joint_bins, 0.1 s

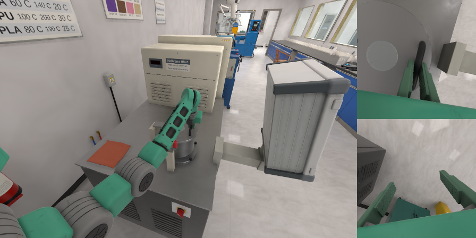R joints -14 -45 94 66 116 153 130, 378 -142 973, 0 0 -100, 0 -100 0, 104. L joints 31 41 30 44 136 117 154, 597 616 1037, 24 24 -94, 71 -70 0, 14. Torso joints 302. Base. Head 63 35. Camera 239 78 1543, 37 73 -57, 89 -45 0

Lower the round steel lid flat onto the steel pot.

128 128 128 128 128 128 128 255 128 128 128 127 129 126 129 0 128 128 128 128 128 128
